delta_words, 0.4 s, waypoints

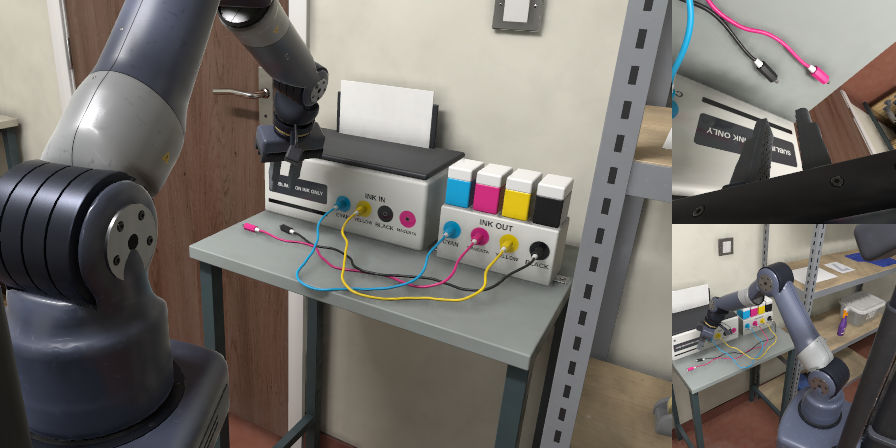R -88 352 1065, -17 90 39, -92 0 -39, 24. Camera 458, 1 38 93, 100 -3 0

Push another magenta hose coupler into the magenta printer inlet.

R left 49 down 33 ccw 28
